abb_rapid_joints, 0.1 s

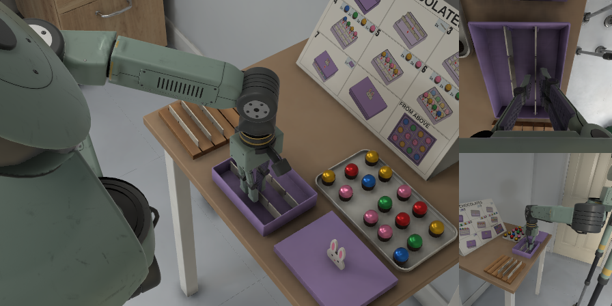R joints -85 104 96 128 82 77 48, 578 138 35, 0 -1 -100, -100 -1 0, 14. Torso joints 617. Base. Camera 99 -472 1054, 36 53 -76, 82 -57 0
MoveAbsJ [-85.1,103.6,95.8,128.1,82.4,76.9,47.8], vmax, fine, tool0;
g_MoveTo 14.0;
Set_torso [616.9];
Set_base [0.0,0.0,0.0];

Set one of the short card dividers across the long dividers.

MoveAbsJ [-85.6,104.3,94.6,127.8,81.1,77.5,48.5], vmax, fine, tool0;
Set_base [-0.2,0.1,0.0];
